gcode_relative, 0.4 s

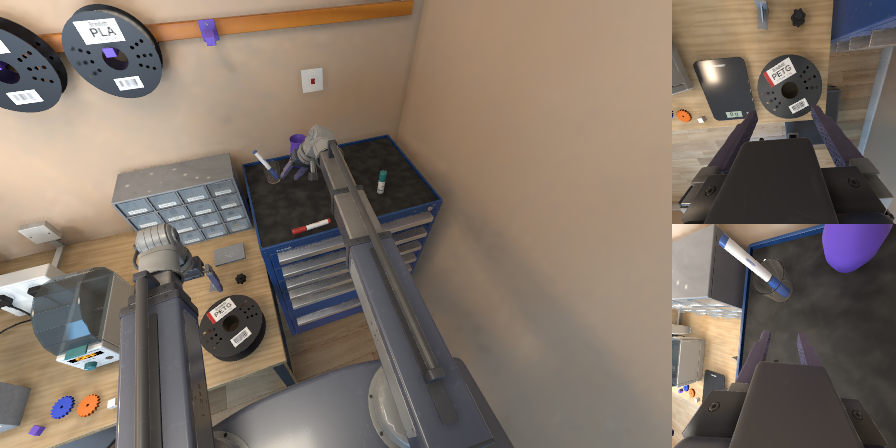R 807 -122 1050, 41 40 -82, 2 -90 -43, 40. L 467 207 1008, 0 0 -100, 0 -100 0, 80. Camera 33 -25 1702, 60 -21 -77, -33 -94 0

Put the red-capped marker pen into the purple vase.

T1 G91 G1 X-33.5 Y-16.3 Z-11.5 A1.1 B9.7 C-13.4 S39.5
